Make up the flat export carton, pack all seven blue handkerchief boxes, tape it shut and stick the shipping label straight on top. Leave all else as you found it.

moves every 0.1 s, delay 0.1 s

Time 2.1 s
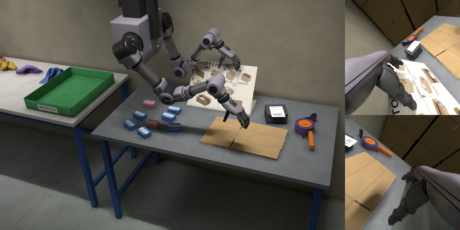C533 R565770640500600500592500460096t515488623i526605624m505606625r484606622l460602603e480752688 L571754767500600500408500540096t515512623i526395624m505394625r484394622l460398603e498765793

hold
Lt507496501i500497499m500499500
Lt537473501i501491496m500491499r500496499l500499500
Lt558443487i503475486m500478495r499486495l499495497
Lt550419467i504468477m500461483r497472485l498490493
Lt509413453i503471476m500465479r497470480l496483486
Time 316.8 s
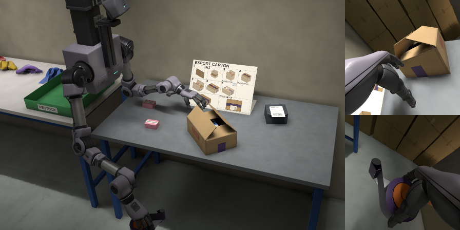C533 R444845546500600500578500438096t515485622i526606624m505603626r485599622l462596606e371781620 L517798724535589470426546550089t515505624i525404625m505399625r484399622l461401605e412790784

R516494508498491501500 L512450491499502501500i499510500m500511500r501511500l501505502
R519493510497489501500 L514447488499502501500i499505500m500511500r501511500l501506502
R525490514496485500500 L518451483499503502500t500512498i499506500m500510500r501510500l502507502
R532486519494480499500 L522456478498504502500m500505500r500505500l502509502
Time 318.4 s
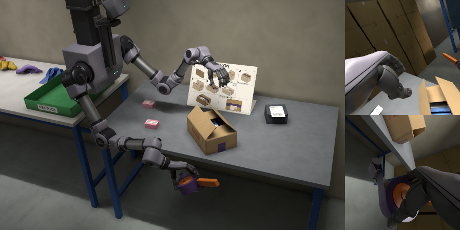C533 R502809583544582464578485561096t516484622i526606624m505603626r485598622l462596606e400779632 L548738684512586451447548570054t515488625i524420625m505419626r486418622l465418609e476765744

R531462526483478489500t499533504i498472505r500495501 L505470478498511498500i500499500
R530462526484480488500 L503472480498511498500
R528462526484480487500 L501471481499511497500
R527461526483481487500 L499471483499511497500
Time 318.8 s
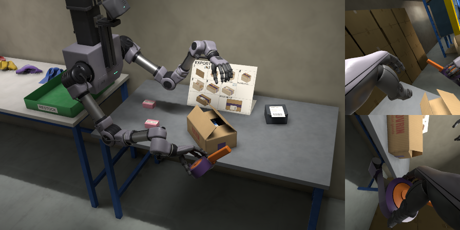C533 R514795593565566463557490582096t516484622i526606624m505603626r485598622l462596606e405777635 L549728677507585448459550576055t515488625i524418625m505418625r486418622l465418609e482757739

R525459527483482486500i499472505r500496500 L497471484499511497500
R524458528483482485500t498533504i499472505r500496500 L496471486499511496500
R521458528483483485500i499472505r500496500 L494471487499511496500
R519458527483484485500i499472505 L492472488499511496500
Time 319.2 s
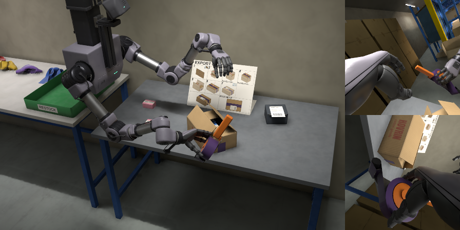C533 R524778604585543470532503595096t515484622i526606624m505603626r485598622l462596606e412774638 L548716670503584446474553581055t515488625i524419625m505418625r486418622l465418609e487746735

R517458527483484484500i499472505r500495501 L490471490499512495500
R516457528483485483500i499472505r500495501 L488471492499512495500
R514458527483486483500i499472505r500495501 L488471493499511495500
R512462525485488484500i499472505r500496501 L488475495500510495500
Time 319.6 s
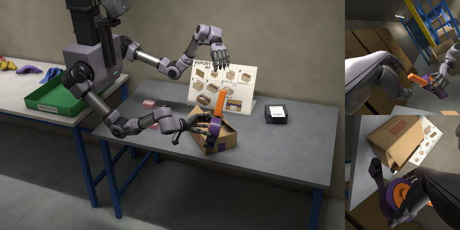C533 R532760616597516482514521597096t515484622i526606624m505603626r485598622l462596606e418771641 L543704666500584445491554583055t515488625i524419625m505418625r486418622l465418609e490736731

R508470520488490487500i499472505r500496501 L490480496500508496500
R505480513493494492500i499472505r500496501 L493487498500505498500
R503489507496497496500i499472505r500496500 L496494499500502499500
R501495502499499498500i499472505r500497500
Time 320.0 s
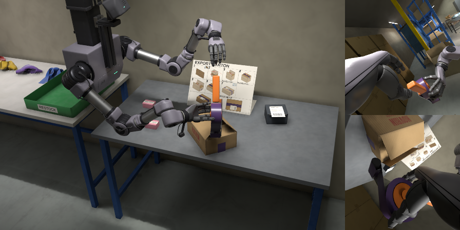C533 R534748624600498493507533594096t514484622i526606624m505603626r485599622l462596606e422768644 L539697665498584446502554584055t515488625i524419625m505418625r486418622l465418609e492729730

Ri499472505r500496500
R500500499i499472505r500495501 L501500500
Ri499472505r500495501
Rt500533504i499472505r500495501
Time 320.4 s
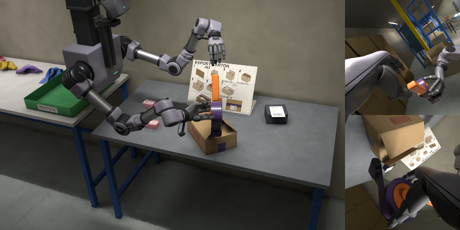C533 R535748625600497494507534594096t514484622i526606624m505603626r485599622l462596606e422768644 L539697665498584446502554584055t515488625i524419625m505418625r486418622l465418609e492729729

R501499500i499472505r500496500
Ri499472505r500496500 L501499500
R501500501i499472505r500496501
Ri499472505r500495501
Ri499472505r500495501
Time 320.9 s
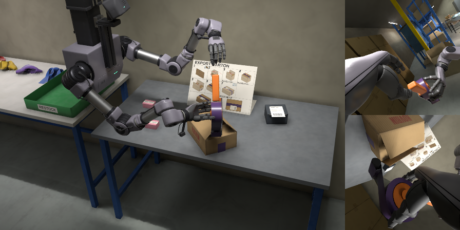C533 R535748625600497494507534594096t515484622i526606624m505603626r485599622l462596606e422768644 L539696665499584445502555584055t515488625i524419625m505418625r486418622l465418609e492728729

Ri499472505r499496500
Ri499472505r499496500 L501504497
Ri499472505r499496501 L501510493
Ri499472505r500495501 L501520487
Ri499472505r499495501 L501528481500501501500
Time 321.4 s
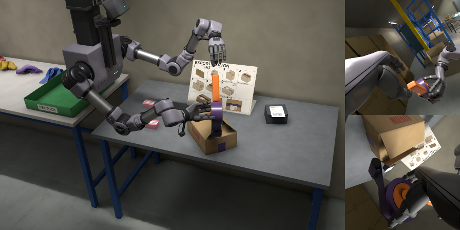C533 R535748625600497494507534594096t515484622i526606624m505603626r485599622l462596606e422768644 L540698664499584446502555584055t515488625i524419625m505418625r486418622l465418609e491729729

Ri499472505r499496500 L500535477
Ri499472505r499496500 L500534477
Ri499472505r499496501 L499533478
Ri499472505r499495501 L499531479
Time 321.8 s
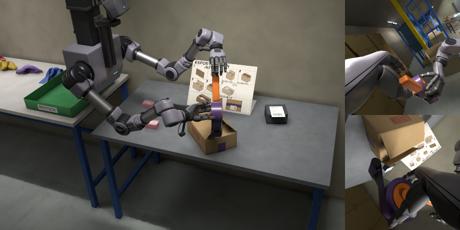C533 R535748625600497494507534594096t515484622i526606624m505603626r485599622l462596606e422768644 L540713654497584446502555584055t515488625i524419625m505418625r486418622l465418609e486737723

Ri499472505r499495501 L499528482
Ri499472505r499496500 L499521486
Ri499472505r499496500 L500516489t500496500i500503500m500503500r500503500l501504500
Ri499472505r499496500 L500510493t500495500i500505500m500505500r500505500l501506500
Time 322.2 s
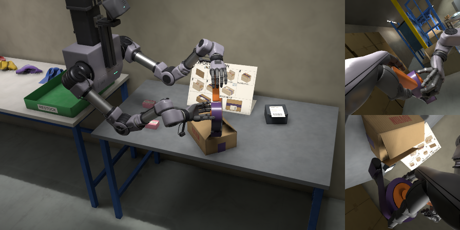C533 R535748625600497494507534594096t515484622i526606624m505603626r485599622l462596606e422768644 L540722648497584446502555584055t515488625i524419625m505418625r486418622l465418609e483740721

Rt501533504i499472505r499495501 L500506496t500495500l501506500
Ri499472505r499495501 Lt500496500i500505500m500505500r500505500l501506500
Ri499472505r499495501 Lt500496500i500505500m500505500r500505500l501506500
Ri499472505r499495501 Lt500496500i500505500m500505500r500505500l501505500
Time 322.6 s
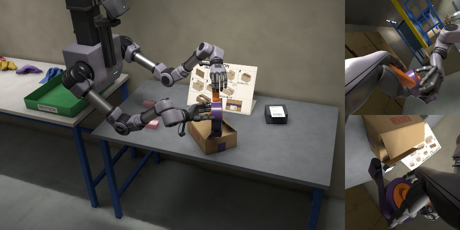C533 R535748625600497494507534594096t515484622i526606624m505603626r485599622l462596606e422768644 L540725646497584446502555584044t515483625i523424625m505424625r487423622l466425609e482741720

Ri499472505r499496501 Lt500496500i500505500m500505500r500505500l501505500
Ri499472505r499496501 Lt500496500i500505500m500505500r500505500l501505500
Ri499472505r499496500 Lt500495500i500505500m500505500r500505500l501505500
Ri499471505r499496500 Lt500495500i500505500m500505500r500505500l501505500
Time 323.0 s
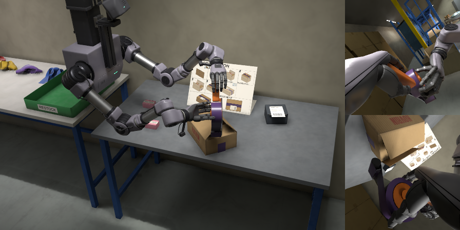C533 R535748625600497494507534594096t515484622i526606624m505603626r485599622l462596606e422768644 L540725646497584446502554584033t515478625i523430625m505430625r487430622l467431609e482741720

Ri499471505r499496500 Lt500495500i500505500m500505500r500505500l501504500
Ri499471505r499495501 Lt500495500i500505500m500505500r500505500l501504500
Ri499471505r499495501 Lt500495500i500505500m500505500r500505500l501504500
Ri499471505r499495501 Lt500497500i500505500m500505500r500505500l501504500
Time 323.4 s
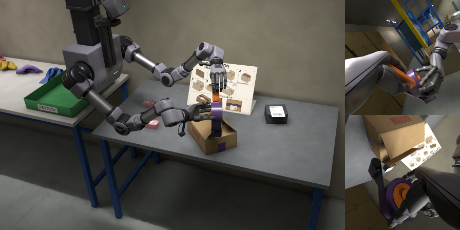C533 R535748625600497494507534594096t515484622i526606624m505603626r485599622l462596606e422768644 L540725646497584446502554584021t515473625i522437625m505436625r488436622l469437609e482741720

Ri499471505r499496501 Lt500493498i500503499m500502499r500505500l501503500
Ri499471505r499496501 Lt502478492i499510496m500505497
Ri499471505r499496501 Lt504466485i499516493m500508496
Ri499471505r499496500 Lt504463483i498519492m500510495
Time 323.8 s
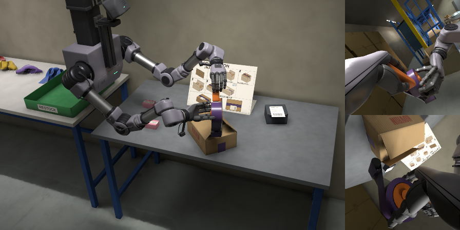C533 R535748625600497494507534594096t515484622i526606624m505603626r485599622l462596606e422768644 L540725646497584446502554584018t515471624i522438625m505438625r488442622l469441609e482741720

Ri499471505r499497500 Lm500511495r500501500l500501500
Ri499471505r499496500 L500500499499500500500i498520492r500502500
Ri499471505r499495501
R500499500i499471505r499495501 Lt505464483
Ri499471505r499495501
Ri499471505r499496500
Ri499471505r499496500
Rt500516504i500486504m500493501r499498500
Rt499500500i500501500m500499500r500500501
Rt500499500m500501500
Rr500501500l500501500
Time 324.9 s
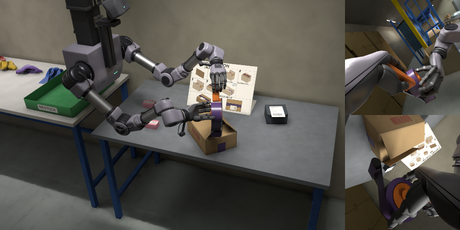C533 R535748625600497494507534594096t515482621i526606624m505603626r485599622l462596606e422768644 L539726646497584446502554584016t515469624i522439625m505438625r488444622l470442609e482741720

Rt500501500i500501500m500501500l500502499
Rt500501500i500502500m500502500r500502500
Rt499497497i501506497m500505497r500505500l499505498
Rt499493495i501510494m500510495r499513496l498511494
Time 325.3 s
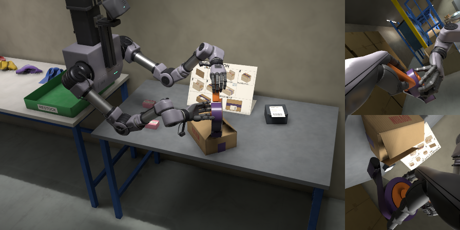C533 R535748625600497494507533594096t515480620i526608623m505605626r484600622l462596606e422768644 L540726646497584446502554584016t515469624i522439625m505438625r488444622l470442609e482741720

Rt499490494i501512491m500512493r499512494l497514491
Rt500491496i501510491m500512492r499513492l497515489
Rt500496499i501507493 Lt506464483
Rt501500501i500503498r499507495
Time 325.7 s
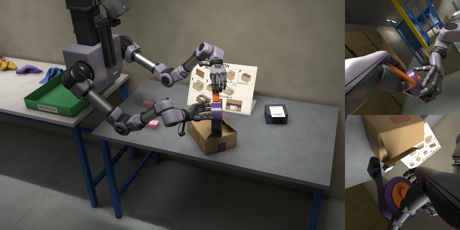C533 R535748625600497494507533594096t514470614i528619615m505619617r483616615l458613595e422768644 L539726646497584446502554584016t515469624i522439625m505438625r488444622l470442609e482741720

Rm500502499
Ri500499501
hold
hold
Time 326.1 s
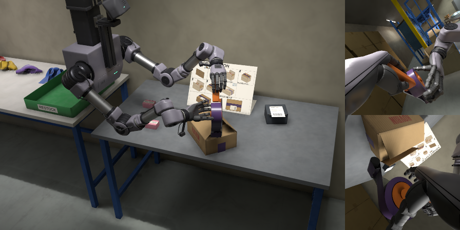C533 R535748625600497494507533594096t515471616i528621615m505622615r482621612l457616593e422768644 L539726646497584446502554584016t515469624i522439625m505438625r488444622l470442609e482741720

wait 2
R496500500
R489500501
R478501502
R466501502
R463501502
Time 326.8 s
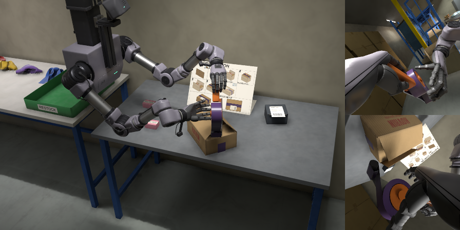C533 R528748625600497494507533594096t515471616i528621615m505622615r482621612l457616593e416773645 L540726646497584446502554584016t515469624i522439625m505438625r488444622l470442609e482741720

R470501502
R482500502
R492500501
L501498500
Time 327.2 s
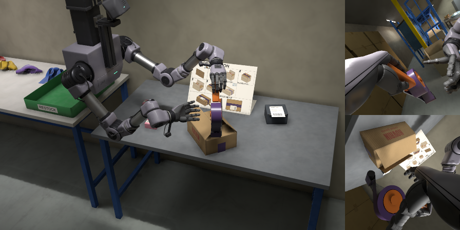C533 R518748626600497494507534594096t515471616i528621615m505622615r482621612l457616593e410778645 L539726646497584446502554584016t515469624i522439625m505438625r488444622l470442609e482741720

hold
hold
Rt505503502i500501499
Rt533525506i501507496m500504500r500502500
Rt559560497i501513492m500514497r500505498l500501499
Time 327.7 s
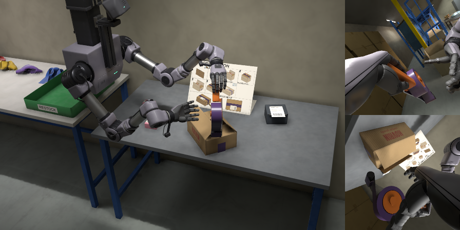C533 R517748626600497494507533594096t516472616i528621614m505622615r482621612l457616593e410778645 L540726646497584446502554584016t515469624i522439625m505438625r488444622l470442609e482741720

Rt556591475i502515490m500522493r498515493l499503496 Lt507464484
Rt515601457i502514487m500525487r498517490
Rt482576462i501509491r498516489l499505494
Rl499505494
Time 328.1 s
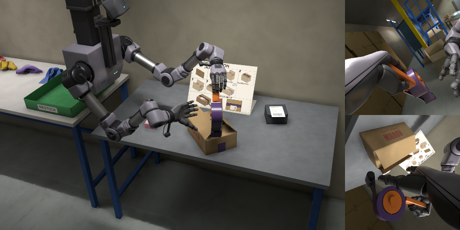C533 R517748626600497494507533594051t580578587i530640601m505649605r481638603l457617592e410778645 L540726646497584446502554584016t516469624i522439625m505438625r488444622l470442609e482741720

Ri500502498r500504496
Rt492505498
R503502500503500502500m500501500 L502499499500499500500
R508508502507501506500 L504500496501498501500
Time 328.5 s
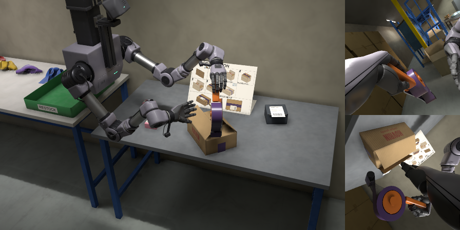C533 R517748626600497494507533594030t558603575i530643597m505653602r480645598l456619589e410778645 L540726646497584446502554584016t516469624i522439625m505438625r488444622l470442609e482741720

R513515504513502511500 L507501493503496502500
R518521507519503516500 L510502491504494503500
R520524509523503520500 L511502489505493503500
R520525512524503522500m500500499 L511503489506493502500
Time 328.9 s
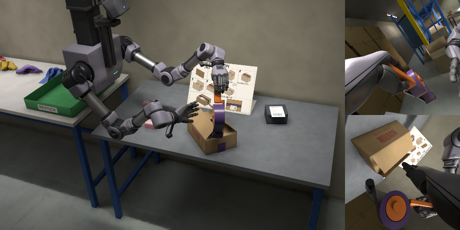C533 R522755628599513492505518598029t556604574i530643597m505654602r480645597l456619589e413776647 L542727644497587450496550587016t516469624i522439625m505438625r488444622l470442609e482738717

R518525514523503522500 L510502490506492501500
R517525518523504523500m500500499 L509503490506492502500
R514523520522504523500 L508503491506493501500t505465484m500510496
R513522522522504524500m500500501 L507503491507493501500
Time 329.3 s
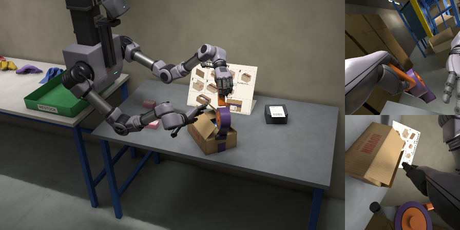C533 R529766634589545497510487599029t556604574i530643597m505653601r480645597l456619589e420770649 L546729640499591458485541590016t516469624i522439625m505438625r488444622l470442609e482732713

R512520523521504524500 L506502491507493500500
R510519525520504525500 L505501491507493500500
R508519528520504525500 L505502492507493499500
R506518529519505526500m500500499 L505501493507493499500
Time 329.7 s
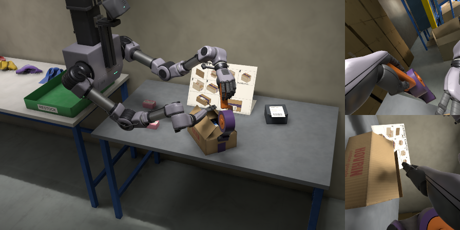C533 R533776644568572510524465590029t556604574i530643597m505654602r480645597l456619589e427764651 L549731636501595468476531592016t516469624i522439625m505438625r488444622l470442609e480726709

R504516530517505526500 L503501494507494499500
R503515531516505526500m500500499 L502500494507494498500
R501520527514504522500 L502506496507495498500
R498531520509501516500 L500514499505496498500
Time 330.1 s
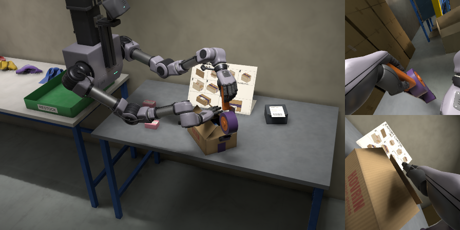C533 R533784657539588527545457578029t556604574i530643597m505653601r480645597l456619589e433758654 L551732634504598479468521592016t516469624i522439625m505438625r488444622l470442609e479720705

R494540513505499509500 L499523503
R493542507502498503500 L498527506
R492542504i500501499l500502497 L498526507
R492537502 L498524508499500499500
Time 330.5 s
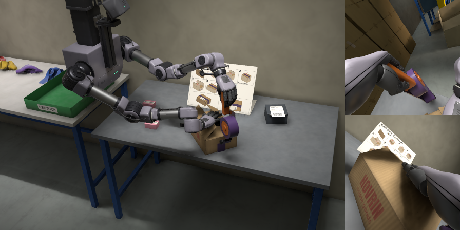C533 R531798663525590535551457574030t555604574i530645596m505653601r480645597l456621587e434756654 L550741635506599484465517592016t516469624i522439625m505438625r488444622l470442609e476725704

R491532502499500502500 L498521507498500499500
R492524500i500496504m500499502l500502497 L497516505
R494517500i500497504m500499502 L498509503
R495511500i500497503l500501498 Lt504465484
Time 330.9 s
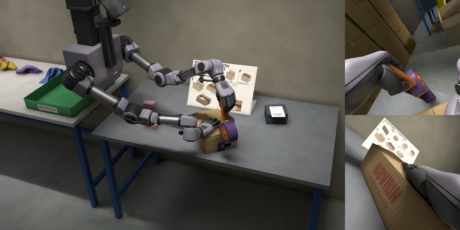C533 R529808664525590536552456573031t555604574i531646593m505655600r480646596l456622586e433757653 L550750638507598483465518592016t516469624i522439625m505438625r488444622l470442609e474735705

Ri499496504m500498503r500498502l500500498
Rt502499500i499495504l500500497
Ri499496504m500497503r500498503
Ri500497503m500495505
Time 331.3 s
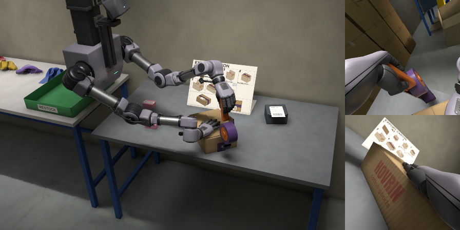C533 R529809664525590536552456573030t554605574i530644595m505655600r480646596l456623584e433757652 L550750638507598483465518592016t515469624i522439625m505438625r488444622l470442609e474735706

Rt503499501i500498503m500496504r500497503l500501499
Rt502499501m500497503r500499502l500502499 L497499500
Rt503499501i500497504m500497504r500498502l500501500
Rt503498500i499495505m500496504r500496504l500499502 L497500500
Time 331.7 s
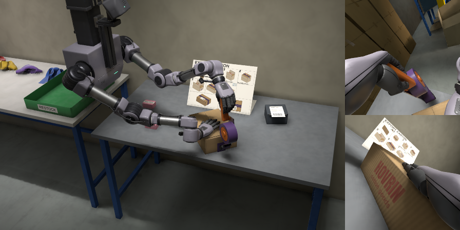C533 R529809664525590537552456573030t555604574i530644595m505655600r480646596l455623582e433757652 L550750638507598483465518592016t515469624i522439625m505438625r488444622l470442609e474735706

Rt504498500i499495506m500496505l500498503
Rm500496505
Rt502499500m500496505r500497504
Rt504499500i499495506r501496505l500499501 L498499503501501501500
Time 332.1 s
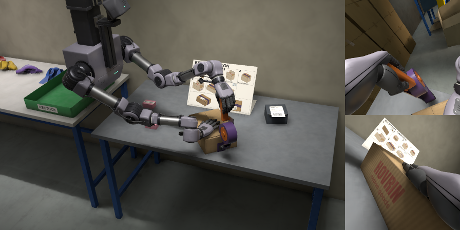C533 R529809664525590537552456573030t555604574i530644596m505654601r480645596l456622584e433757652 L549751638507598483465518592016t515469624i522439625m505438625r488444622l470442609e474736705

Rm500497504 L497499506504502501500
Rm500496504l500499502 L496499511507503502500
Rm500495504l500500501 L494499514509503503500
Rm500494505 L494499514508503503500
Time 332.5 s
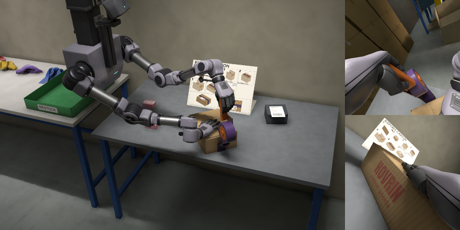C533 R529809664525589537552455573030t556604574i530644597m505654601r480645597l456622585e433757652 L548750641504599490467511594016t515469624i522439625m505438625r488444622l470442609e475734706

Ri499495505m500495504 L495500511507502502500m500512495
Rt501499500m500495505l500499501 L497501508t505468485i498523491m500514494
L498501505504501502500
Rl500499501 Lt505470487i498526490m500517493
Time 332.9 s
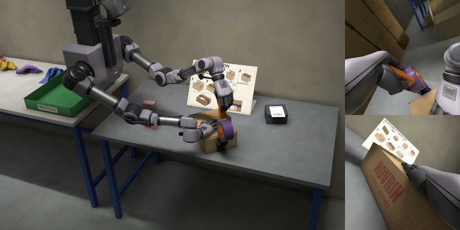C533 R529809664525589537551455573029t556604574i530643597m505653601r480645597l456622585e433757652 L547750644503600494470506595016t515466623i522435626m505434626r488444622l470442609e475733706

Rt501500500l500500499
hold
Ri499495506r501496504l500499500 L497498503
Rl500500501 L498494503
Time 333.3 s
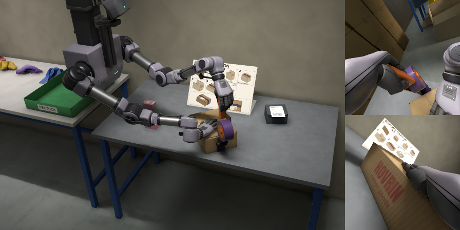C533 R529809664525589537551455573029t557604574i530643597m505653601r480645597l456622585e433757652 L547750644503600494471507595016t516466624i522435626m505434626r488444622l470442609e475733706

Rl500499501 L498489503
Rt501499501l500500501 L498485503
Ri499495505m500496506r501496505 L498483503t504471487
Rt500499501 L498482503
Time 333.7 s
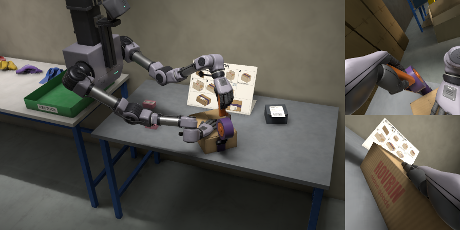C533 R529809664526589537551455573030t557604574i530644597m505653601r480645597l456622585e433757653 L547746644503600494471507595016t516466624i522435626m505435626r488444622l470442609e476731706

L498484505503499501500
Rt499500500i499495505m500497504 L498486506502499500500
Rm500497503 L497490508501500500500
Rm500497504 L496493509499500500500
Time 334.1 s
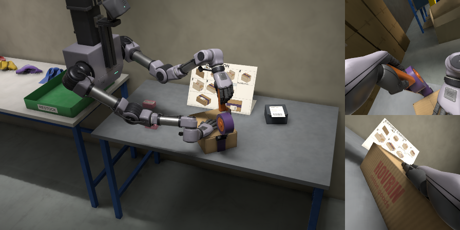C533 R529809664526589537551455573030t556603575i530643597m505654602r480645598l456622586e433757652 L547739645503600492470508595016t516466624i522435626m505435626r488444622l470442609e477729706

Rt499501500 L495497511498500500500
Ri499495505m500496504r501496504l500500499 L495500513497500500500
Rt500501500m500497503l500498502 L495501514497500500500
Rm500498502l500500499 L495502515496500500500
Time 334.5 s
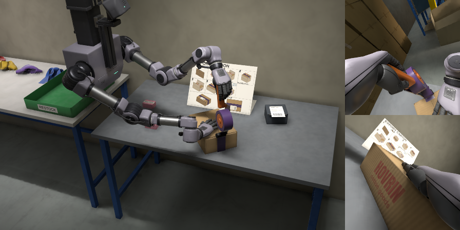C533 R529809664526589537551455573029t556604575i530643597m505654602r480645598l456622586e433757652 L546736649505599487471514595016t516467624i522436626m505436626r488444622l470442609e477734708

Rt498501500i499495506m500497503 L494504517496500499500
Rt501500500 L493505518496500499500
Rt494502500m500496504l500501498 L493506518496500500500
Rt497501500r501496504l500501497 L493506519497500500500
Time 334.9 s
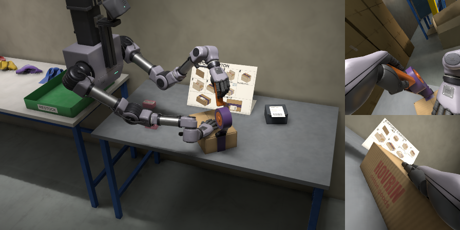C533 R529809664526589537551455573029t556604574i530643597m505654602r480644598l456621587e433757652 L544737655508597478471524593016t516467624i522436626m505436626r488444622l470442609e475745713

R495507500t502499500l500501497 L493506520497500500500
R496503500498500501500l500501497 L494505519498500500500
R494493499500498500500l500501496 L496505514
R489482496502496499500 L497505507502500502500
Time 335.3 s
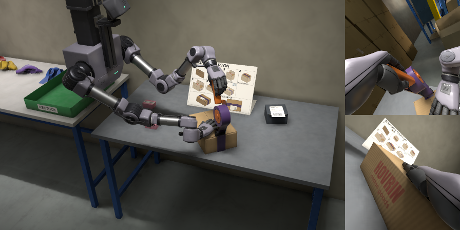C533 R529808664526589537551455573028t556604574i530642599m505652603r480643599l456621587e433758653 L542737662511595470472531591016t516467624i522436626m505436626r488444622l470442609e474752718

R476476488502494499500t499500500m500499500r500500501l500501498 L498505502t503471487
R463478482501493499500i500503496m500503497r500503497l500499502
R453487477i501505495r500503496
R450493473500500500500l500500501
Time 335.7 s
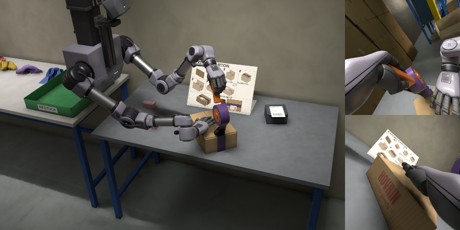C533 R520800660525588541545452576026t555604574i530639602m505651604r480642600l456623584e427765652 L541738663510595470472531591016t516467624i522436626m505436626r488444622l470442609e474752719

R452495466500505501500i500502498
R458496461500509501500i500501499
R468496455499512501500i500500499r500501500
R476495451498514502500
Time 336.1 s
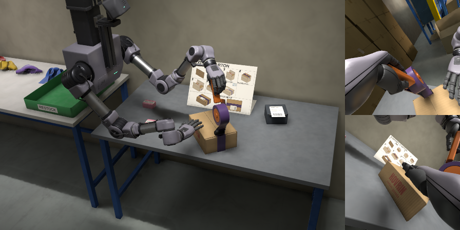C533 R501798644528588538551453572030t555604574i530644597m505653602r480644597l456623585e407779645 L541738663510595470472532591016t515467624i522436626m505436626r488444622l470442609e475752719

R487493449497516504500
R497492448495517506500
R503493457494515506500
R504495468495511505500
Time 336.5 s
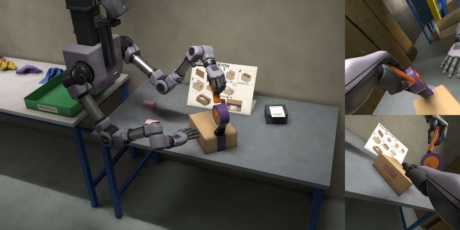C533 R497795625530591528567459562029t555604574i530643597m505653602r480645597l456623585e403779636 L541738663510595470471532591016t515467624i522436626m505436626r488444622l470442609e475752719

R501497482497506503500
L499505500502500501500
R499501500499501500500
R500501501
